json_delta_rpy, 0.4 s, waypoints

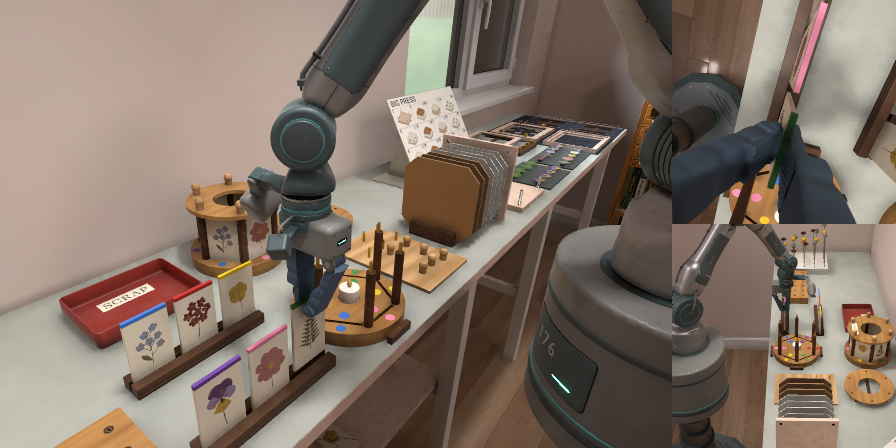R 533 -28 121, 0 1 -100, 73 -69 -1, 4. Base. Camera 530 488 496, -6 -90 -43, -100 6 2

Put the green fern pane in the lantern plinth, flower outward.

{"arm": {"position": {"x": -8.1, "y": -19.4, "z": 84.0}, "rotation": {"roll": -0.2, "pitch": 0.3, "yaw": 10.6}, "grip": 0.00}}
